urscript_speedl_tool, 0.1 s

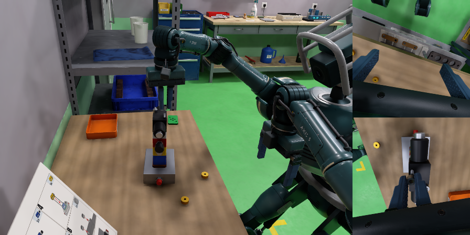R -23 365 756, 0 100 0, -97 0 -26, 13. L 285 459 575, 0 100 0, 30 0 -95, 110. Base. Camera 646, 2 48 88, 100 -3 0

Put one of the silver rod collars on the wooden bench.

speedl(in_tool([-0.040, -0.015, -0.103, 0.00, 0.00, 0.00]), a=5) # right
rq_move(254) # right
speedl(in_tool([0.000, 0.000, 0.000, 0.00, 0.00, 0.00]), a=5) # left
rq_move(0) # left
set_base([0.000, 0.000, 0.00])
